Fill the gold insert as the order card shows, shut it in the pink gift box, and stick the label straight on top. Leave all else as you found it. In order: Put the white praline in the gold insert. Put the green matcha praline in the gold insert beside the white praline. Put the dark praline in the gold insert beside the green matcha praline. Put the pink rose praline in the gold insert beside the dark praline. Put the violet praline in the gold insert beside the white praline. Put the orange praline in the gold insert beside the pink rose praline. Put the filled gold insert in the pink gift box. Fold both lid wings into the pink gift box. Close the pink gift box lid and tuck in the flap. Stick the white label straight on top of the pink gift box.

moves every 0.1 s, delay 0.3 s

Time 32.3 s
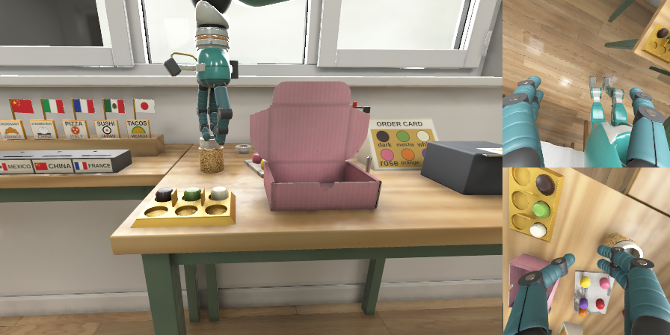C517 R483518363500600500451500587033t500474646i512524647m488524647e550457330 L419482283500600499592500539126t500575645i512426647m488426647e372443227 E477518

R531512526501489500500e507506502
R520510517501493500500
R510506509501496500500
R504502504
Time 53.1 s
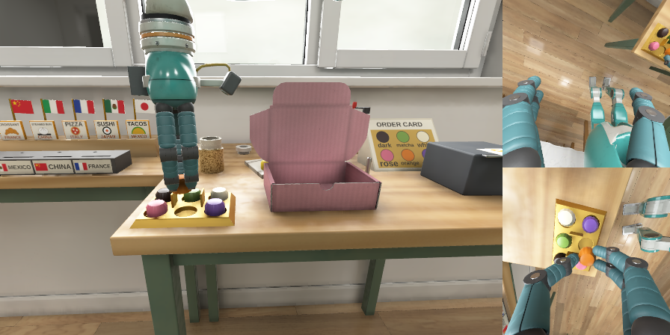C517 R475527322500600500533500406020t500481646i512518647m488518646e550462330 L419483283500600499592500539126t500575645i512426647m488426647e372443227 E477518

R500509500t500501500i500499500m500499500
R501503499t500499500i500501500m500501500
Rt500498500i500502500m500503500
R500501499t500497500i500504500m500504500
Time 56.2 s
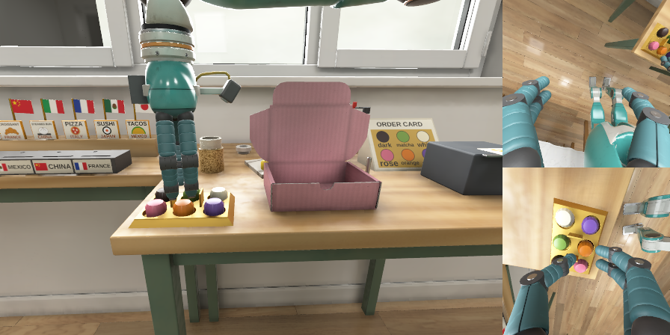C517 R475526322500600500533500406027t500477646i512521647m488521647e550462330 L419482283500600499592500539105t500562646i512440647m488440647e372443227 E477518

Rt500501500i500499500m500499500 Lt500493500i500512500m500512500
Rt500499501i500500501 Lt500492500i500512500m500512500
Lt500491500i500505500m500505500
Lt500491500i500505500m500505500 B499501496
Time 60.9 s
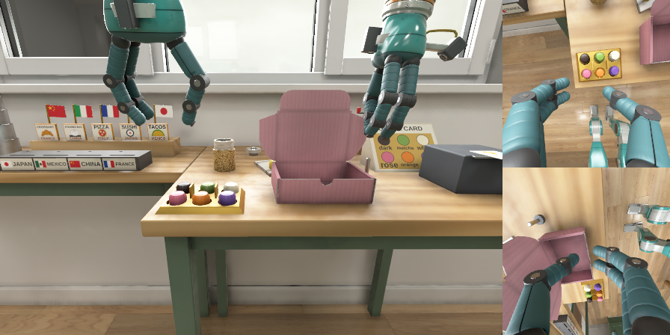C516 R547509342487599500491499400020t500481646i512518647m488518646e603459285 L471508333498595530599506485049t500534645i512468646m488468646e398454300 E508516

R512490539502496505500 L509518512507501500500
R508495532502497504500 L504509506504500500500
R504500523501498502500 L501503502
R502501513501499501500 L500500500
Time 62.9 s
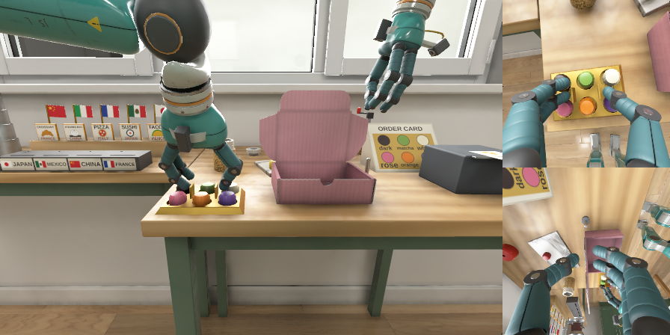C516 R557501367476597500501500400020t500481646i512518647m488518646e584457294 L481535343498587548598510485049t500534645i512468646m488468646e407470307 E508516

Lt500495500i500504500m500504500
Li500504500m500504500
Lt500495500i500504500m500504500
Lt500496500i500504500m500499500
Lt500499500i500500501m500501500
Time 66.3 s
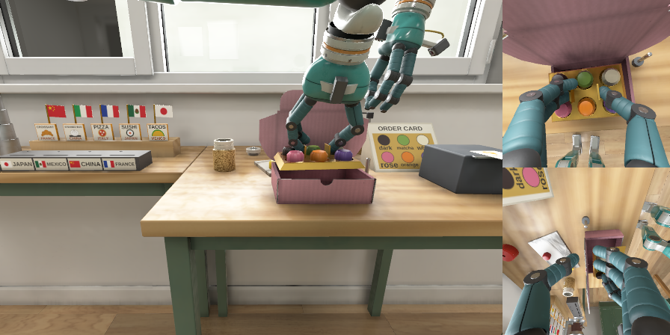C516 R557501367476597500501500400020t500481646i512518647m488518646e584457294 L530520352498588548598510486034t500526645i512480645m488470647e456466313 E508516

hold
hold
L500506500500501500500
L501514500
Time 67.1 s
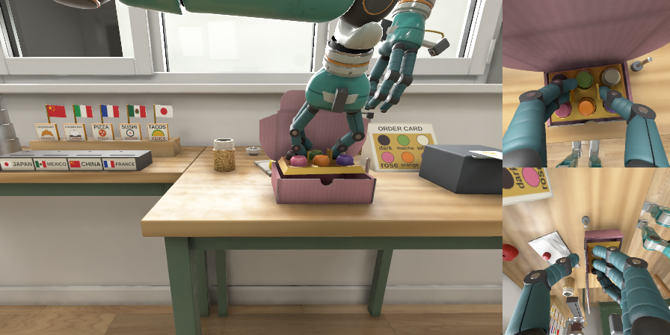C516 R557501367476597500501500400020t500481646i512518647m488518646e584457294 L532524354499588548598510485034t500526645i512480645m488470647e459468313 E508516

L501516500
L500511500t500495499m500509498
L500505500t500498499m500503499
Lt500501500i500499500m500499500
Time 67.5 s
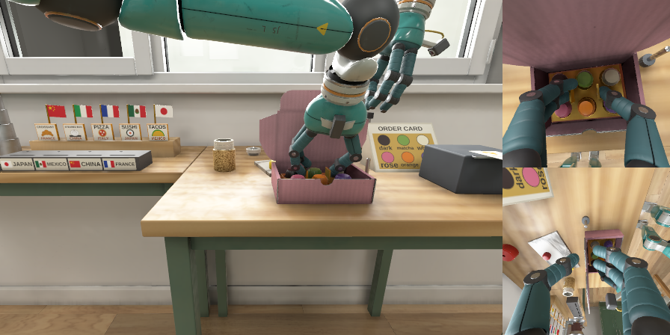C516 R557501367476597500501500400020t500481646i512518647m488518646e584457294 L532533354499588548598510485034t500526645i512480645m488470647e459473313 E508516

L500500500t500502500i500498500m500498500
Lt500503500i500496500m500497500
Lt500504500i500495500m500496500
Lt500504500i500492501
Lt500503500i500491502m500500499
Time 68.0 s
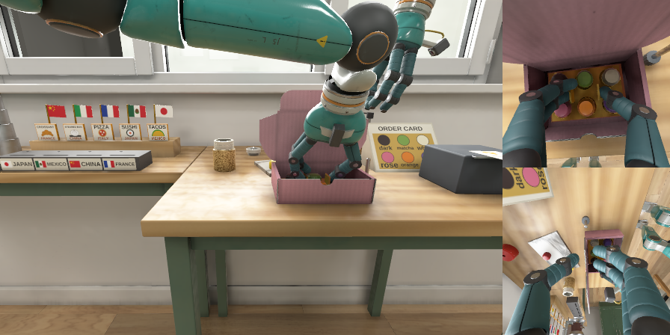C516 R557501367476597500501500400020t500481646i512518647m488518646e584457294 L532535354499588548598510485037t500528645i512479645m488469647e459474313 E508516

Lm500502500
Lm500502500
hold
hold
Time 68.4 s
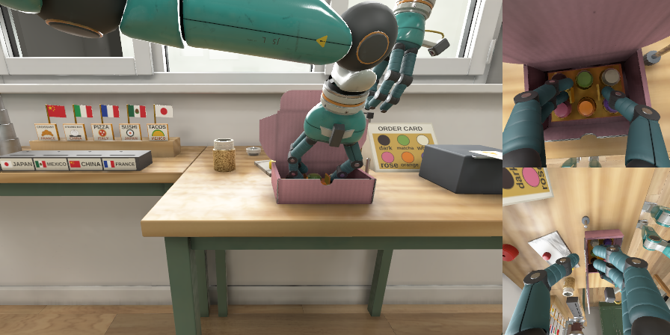C516 R557501367476597500501500400020t500481646i512518647m488518646e584457294 L532535354499588548598510485046t500532645i512472645m488466647e459474313 E508516

R502498496 L500490499
R503497494 L499479498500501500500t500496500i500504500m500504500
R499497500 L497472497499505501500t500488500i500512500m500512500
R492499508 L494473496498509501500m500512500
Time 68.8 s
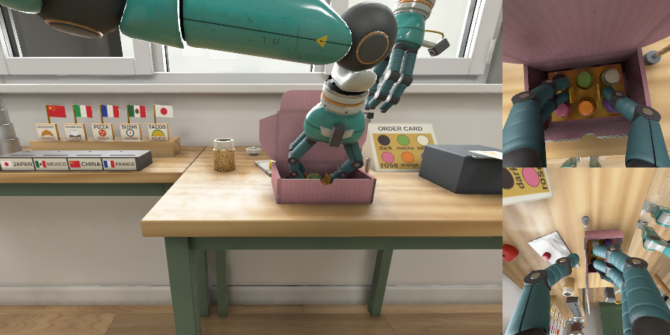C516 R557501367476597500501500400020t500481646i512518647m488518646e584457294 L532535354499588548598510485048t500533645i512468646m488467647e459474313 E508516

R492500509 L489475497498513501500t500495500i500504500m500504500
L486480498497516502500t500496499i500503499m500503499
R500500500 L484482498497518502500t500497500i500503500m500503500
L483482497496518502500t500498500i500502500m500502500
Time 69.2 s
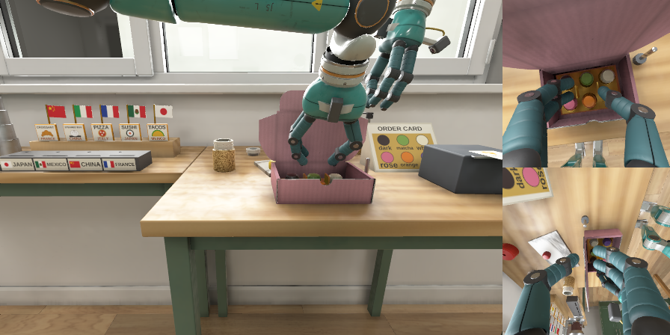C516 R557500368475597500501500400020t500481646i512518647m488518646e583457295 L531525353501588547597510478031t500524645i512477647m488476647e456469314 E508516

R500500500 L482483498496518502500t500496499i500504499m500504499
L482483499497518502500t500499500i500502500m500503500
L481484499497518502500t500498500m500502500
L482486499496518502500t500496499i500503499m500503499
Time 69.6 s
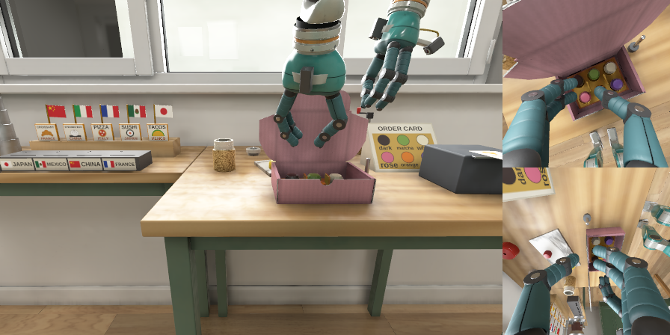C516 R556500368476597500501500400020t500481646i512518647m488518646e580457295 L524517352510590542588511454024t500520645i512480646m488479646e444464315 E508516

L482487501496518502500t500500501i500500501m500501500
L481487503497518502500t500497499i500503499m500503499
L481487506497518502500t500502501i500499501m500499501
L483489508496518502500
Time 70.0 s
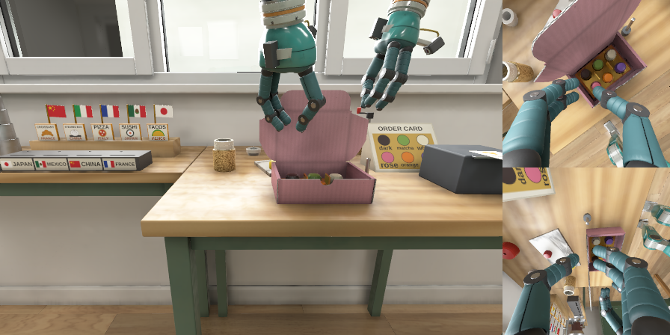C516 R556500369476597500501500400020t500481646i512518647m488518646e580457295 L517510351518593533572511432019t500518645i512482646m488482646e433460314 E508516

L485490511496518502500
L486491514497518502500
L489493517497518502500
L492496518497518502500
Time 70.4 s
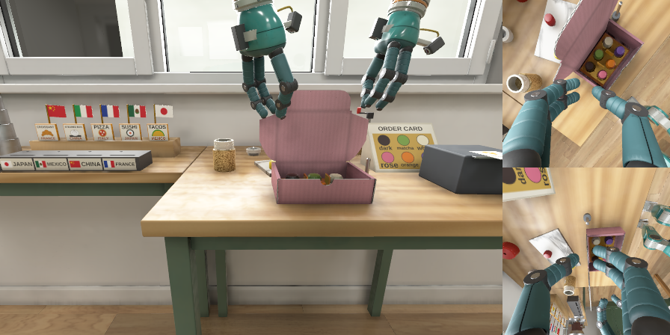C516 R556500369476597500501500400020t500481646i512518647m488518646e580457295 L509505353523595523551508414018t500518645i512483646m488483646e426459313 E508516

L496497519497518502500
L499498519497517502500
L502499515497515502500
L504500511498513502500
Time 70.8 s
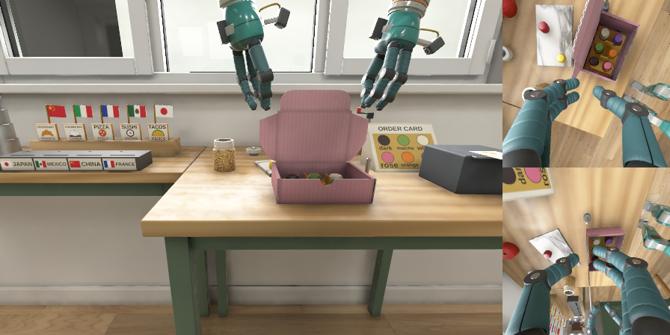C516 R556500369476597500501500400020t500481646i512518647m488518646e580457295 L505502359525596511527504404019t500518645i512482647m488482647e427459313 E508516

L503500507499508501500
L501500504500504500500
hold
hold
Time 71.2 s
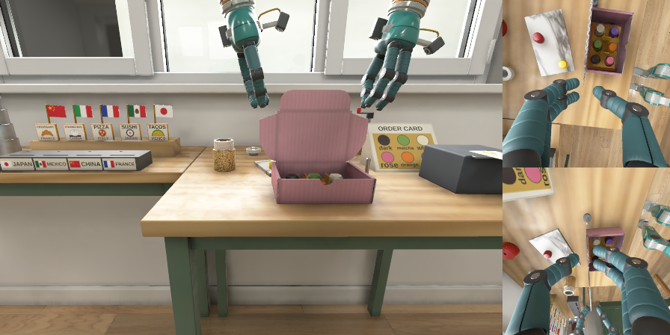C516 R556500369476597500501500400020t500481646i512518647m488518646e580457295 L505501366525597501504500400019t500518645i512482647m488482647e437458314 E508516

hold
R498507500 L503506500
R496513500 L505513501
R495518500 L506519501
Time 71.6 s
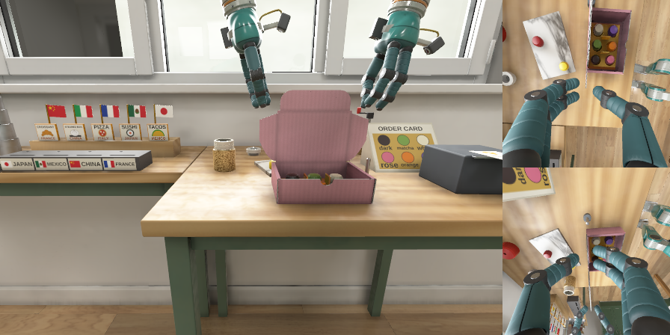C516 R556500369476597500501500400020t500481646i512518647m488518646e580457295 L505501367525597500500500400019t500518645i512482647m488482647e439458314 E508516

R495519500t500505500i500495500m500496500 L505519501t500496500i500504500m500504500
R495518499t500506500i500494500m500495500 L505519500t500495500i500505500m500505500
R496514500t500506500i500494500 L504515500t500495500i500505500m500505500
R499509500t500506500i500494500m500495500 L502509500t500495500i500505500m500505500
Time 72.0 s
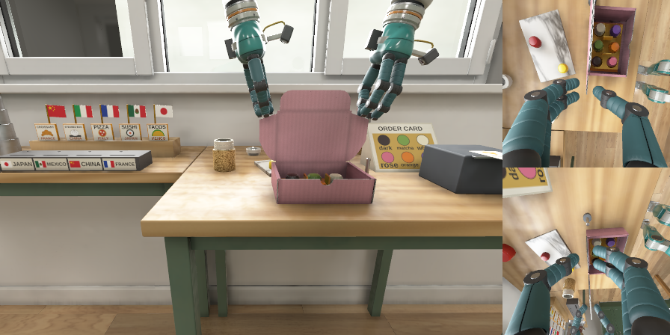C516 R554506368476597500501500400020t500481646i512518647m488518646e581459295 L507507367525597500501500400019t500518645i512482647m488482647e440461314 E508516

Rt500506500i500494500m500495500 Lt500495500i500505500m500505500
Rt500506500i500494500m500495500 Lt500495500i500505500m500505500
R500500500t500505500i500494500m500495500 Lt500495500i500505500m500505500
Rt500501499i500498499m500495500 L500500500500499500500t500495500i500505500m500505500
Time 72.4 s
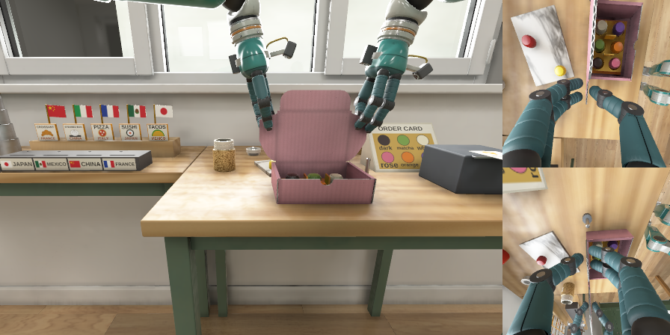C516 R553511368475597500501500400006t500488646i512511647m488512647e582463295 L509512367525597500501500400007t500512645i512488647m488488647e441464315 E508516

R500500499500504500500m500495500 L500500499500496501500t500499499i500501499m500501499
R499500498500508499500t500505498i500495498m500498499e510496497 L500500498500492501500t500496497i500503498m500503498
R500500497500513499500t500510497i500493498m500497498 L501500498500487500500t500494496i500504497m500504497
R500500497500517499500i500494498 L501500497500483500500t500494497i500504498
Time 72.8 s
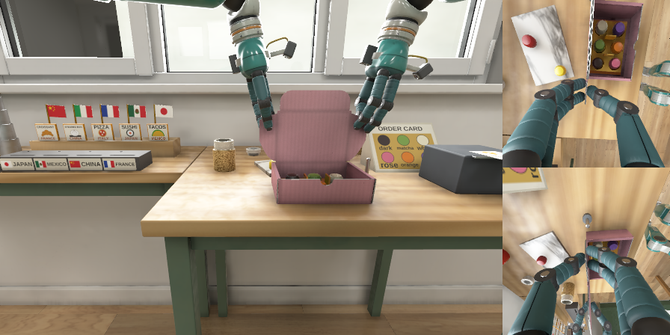C516 R553511368475597500500500400000t500491646i512507647m488508647e583463295 L509512367525597501502500400000t500508646i512492647m488492647e441464315 E508516

R499500496499519499500m500496498 L501499496500481500500m500505498
R498500496499519500500m500494497 L501499496500481501500m500506498
R498500496500519500500t500507496 L502499496499481501500
R498500496500519499500 L503499496499481501500i500503499
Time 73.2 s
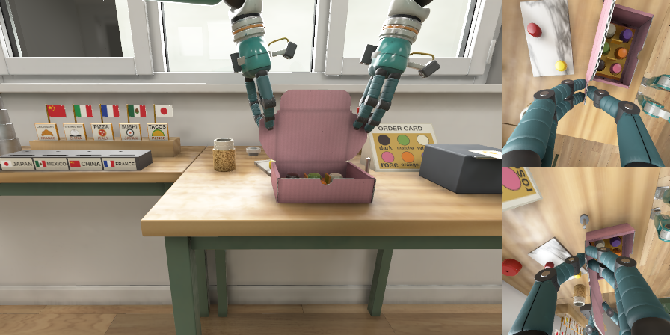C516 R553511367477597505480500402000t500493646i512507647m488509647e588462293 L509512366523597505522500402000t500508645i512493646m488491646e438464315 E508516

R497500497499519499500 L503500496499481500500
R497499497499519499500 L503500497499481500500e502495500
R496499497499518499500 L503500497499482501500
R496499497499518499500e502493498 L504499497499482501500
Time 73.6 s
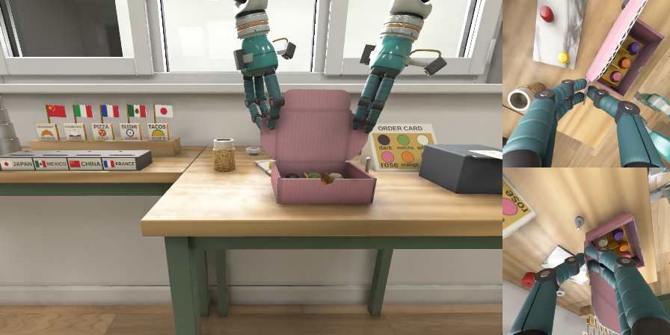C516 R552511365480597511453500412000t500492646i512506647m488509646e594461291 L509512364519598511549500413000t500508645i512493646m488491647e437462315 E508516

R496500497498519499500e499493500 L504499497499481501500
R496500497498519499500 L504500497499481501500
R496500497499519499500 L505500496500481501500
R496500497500519499500 L505500496500482501500
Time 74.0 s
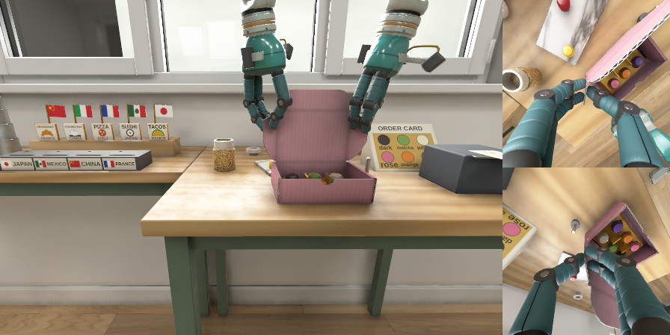C516 R551511364485598514431500428000t500492646i512506647m488508646e595460290 L510512363514598514571500429000t500507645i512493646m488491647e438461314 E508516

R496500496501519499500 L505500495501482500500
R496501495502518499500 L505501495502482500500
R495501495504518500500 L505501495503482499500
R495501495505518501500 L505501494505482499500
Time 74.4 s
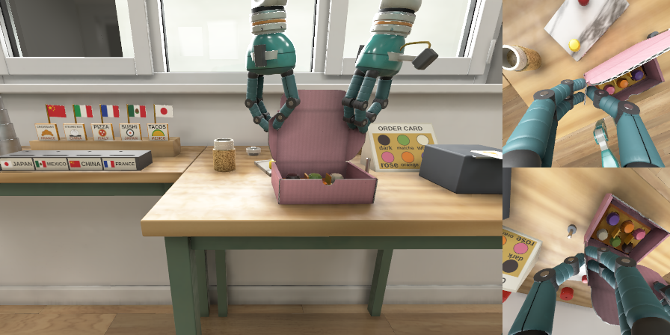C516 R550511363491598517413501450000t500492646i512506647m488508646e595458289 L511512362508598517587501451000t500507645i512492646m488492646e441459314 E508516

R496502494506518502500e508495495 L504501494506482498500
R496503494507517502500 L504502494507483498500
R496503493508516502500 L504503493508484498500
R497504493509516502500 L505504491510485497500
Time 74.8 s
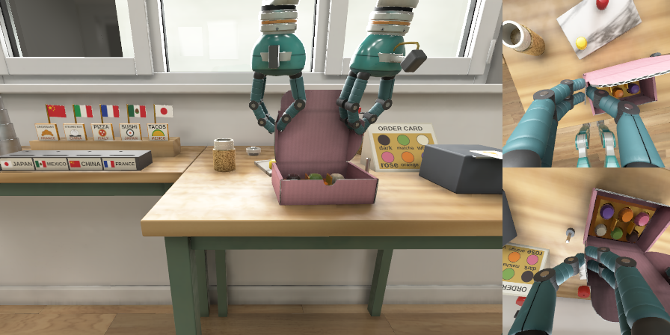C516 R548512361496597525403502475000t500492646i512506647m488507646e598457288 L513512360504597525597502477000t500507645i512492646m488492646e442459314 E508516

R498506492512514503500 L504505491512486497500
R498507491514512503500 L503507490514488497500
R499509489515509502500 L503508489516491498500
R499511489517506502500 L502510488517494498500e500500500
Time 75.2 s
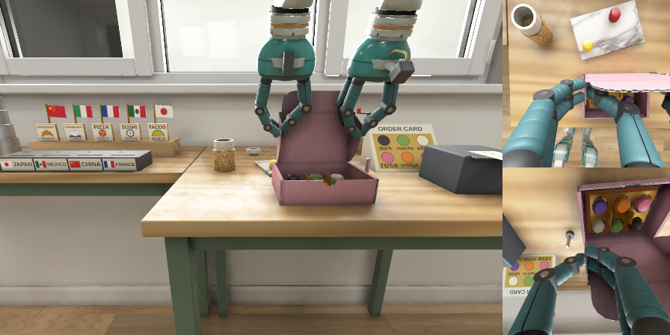C516 R547513358500593538400500499000t500492646i512506647m488507646e602456285 L514513357500592538600500500000t500507645i512492646m488492646e442458314 E508516

R500512489518503501500 L502512488518497498500
R501513490519501500500 L501513489518500499500
R501515491519500499500 L500514490518500501500
R501516491519500499500m500497499 L500515491519500501500
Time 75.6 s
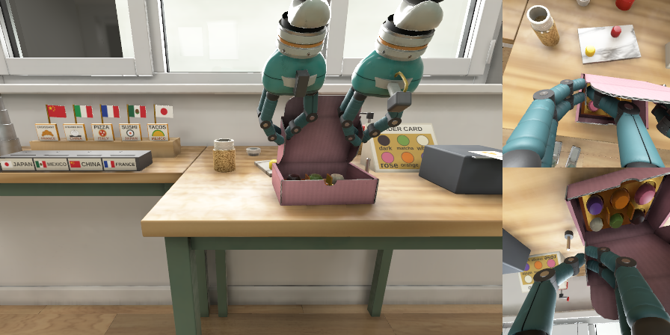C516 R546516353501581559401495510000t500492646i512506647m488507646e608458281 L515516353497581559599495512000t500507645i512492646m488492646e442458314 E508516

R501516492519499498500 L500516491519501502500
R501516493518498498500e504523496 L500515492518502502500e517509499
R501513495514498498500 L501512494514502502500e517502499
R501509497509499498500 L501508497509501501500e513499499
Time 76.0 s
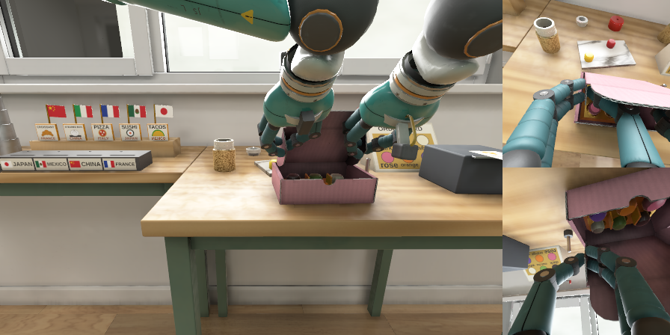C516 R546521349501561579401492508000t500492646i512506647m488507646e613466277 L515521349498561579599492510000t500507644i512492646m488492646e444462315 E508516

R500506499505500498500 L500505498505501501500t500496499i500505498e509497499
R500503500503500499500 L500503499e509494498
L500501500501500501500
hold
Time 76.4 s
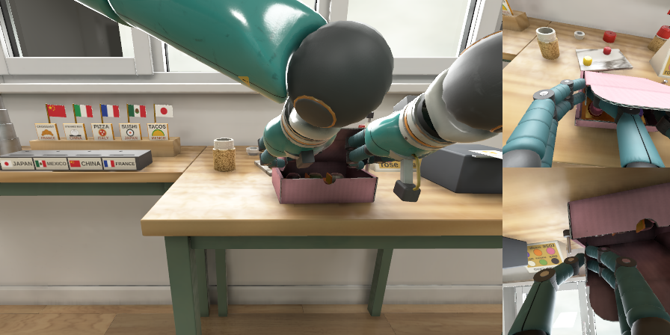C516 R546525347500546589400492504000t500492646i512507647m488507646e615473276 L515525347498546589600492506000t500507645i512492646m488492646e451464314 E508516

hold
hold
Lt500497499i500504499m500505498
Lt500499500i500501500m500502500
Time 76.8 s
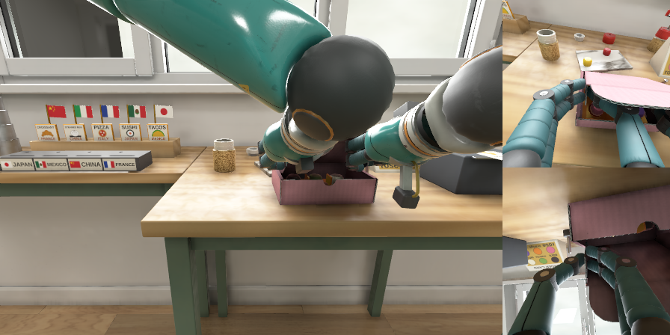C516 R546525347500544590400493504000t500492646i512507647m488507646e615475276 L515525347498544590600493506000t500507645i512492646m488492646e453463314 E508516

Lt500501500i500499500m500499500
Lt500502500i500498500m500498500
Lt500504500i500497500m500497500
Lt500504500i500496500m500496500
Lm500497499
Lt500502500i500499500
hold
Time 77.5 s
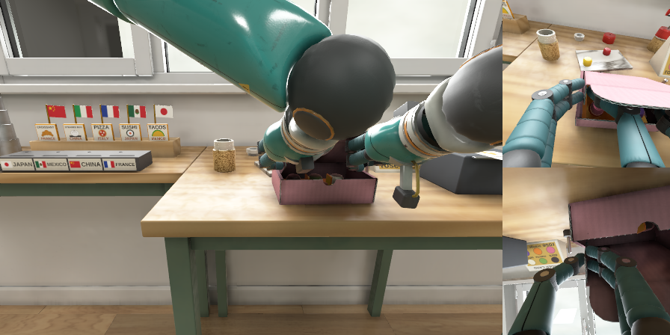C516 R546525347500544590400493504000t500492646i512507647m488507646e615475276 L515525347498544590600493506003t500510645i512490647m488489647e453463314 E508516

hold
L500500499t500504500i500497500m500497500
L498496492499501499500t500513500i500488500m500489500e501490499
L495491482498503499500t500521500i500479500m500481500e500479498
L491483470496505499500t500522500i500478500m500479500e493477498
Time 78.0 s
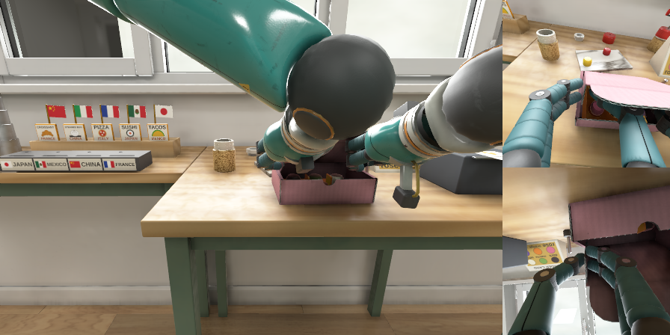C516 R546525347500544590400493504000t500492646i512507647m488507646e615475276 L515525347498544590600493506009t500513645i512487647m488486646e453463314 E508516

L488477465495506498500e480482500
Re500501500 L486471480493509498500e462479499
L486467500491512497500
L489470516490513497500
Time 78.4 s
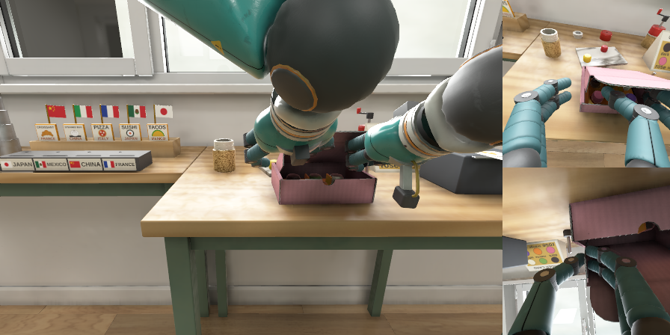C516 R546525347500544590400493504000t500492646i512507647m488508646e615475276 L512520337504548588600492500050t500534646i512467647m488467647e452456313 E508516

L493475523489514497500
L500484526489514497500
L506492526489514496500
L511501525490514496500e482498494
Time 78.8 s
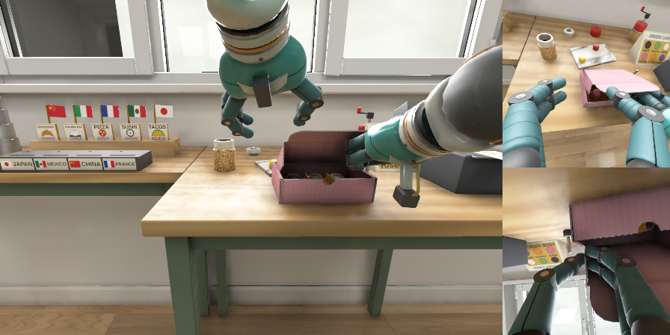C516 R546525347500544590400493504000t500492646i512507647m488508646e615475276 L507508338520559578598487485059t500539645i512463647m488462646e432446311 E508516

L514506524490515496500e492500497
L517509523489515497500e499504501
L519510524489515496500e507506504
L519511523490514496500e512507506
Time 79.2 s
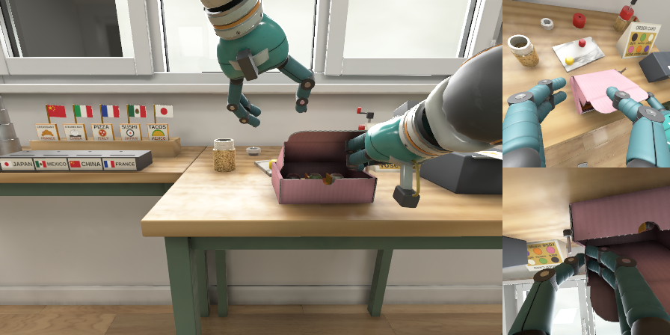C516 R546525347500544590400493504000t500492646i512507647m488508646e615475276 L511506348538569562592478468059t500539645i512462647m488462646e417443307 E508516

L518512524490514497500e515513508
L519511524490514497500
L518512524490514496500
L518514522490514496500
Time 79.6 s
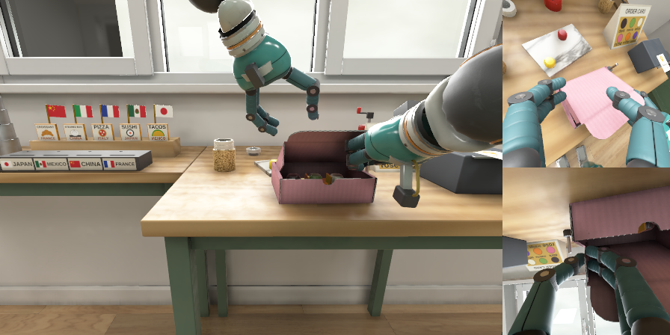C516 R546525347500544590400493504000t500492646i512507647m488508646e615475276 L519511357553575541583467454059t500539645i512462647m488462646e420445308 E508516

L517518519490514497500
L513522510493510497500
L507524501497506498500
R500500500 L502523496
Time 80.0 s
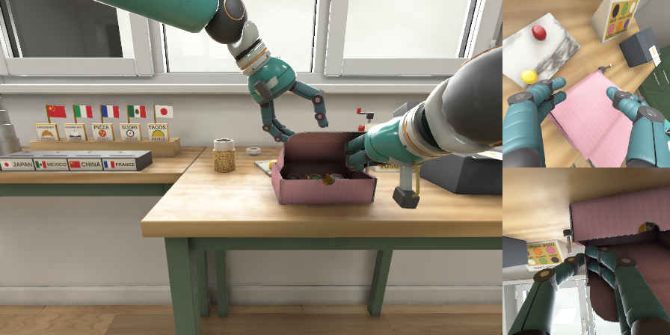C516 R546525347500544590400493504000t500492646i512507647m488508646e615475276 L528516366563576517570455445059t500539645i512462647m488462646e428458313 E508516

Rt500506498i500495498m500497499 L501519494500500500500
Rt500502499i500498499m500499499 L500511496
Rt500499500i500501500m500501500 L500504498500500500500
Rt500498500i500502500m500502500
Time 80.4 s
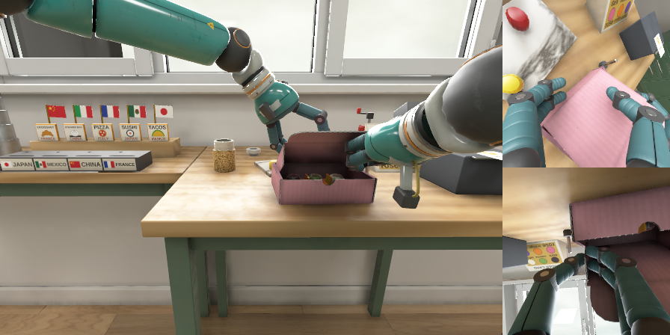C516 R546525347500544590400493504000t500492646i512507647m488508646e615475276 L531526367565575508564450442059t500539645i512462647m488462646e435469314 E508516

Rt500497500i500504500m500503500
Rt500496500i500505500m500505500
Rt500495499i500506499m500504500
Rt500496499m500502500
